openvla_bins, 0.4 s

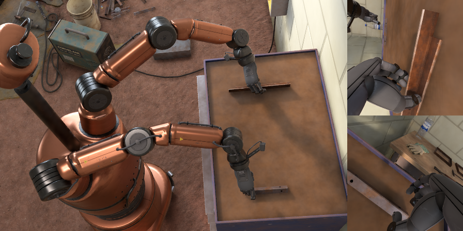R 277 250 1508, 39 42 82, 1 89 -46, 25, tips 13 14 91, 13 66 92, 5 37 62, -9 34 56. L 333 -110 1704, 61 44 66, 8 -86 50, 26, tips 13 -20 104, 18 -58 106, 3 -59 106, -10 -59 102. Camera 1518, -13 -45 -88

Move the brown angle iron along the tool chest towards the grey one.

128 128 128 128 128 128 80 128 128 128 128 128 128 128 128 128 128 128 128 128 128 128 128 128 128 48 128 124 127 128 133 128 128 133 128 128 132 128
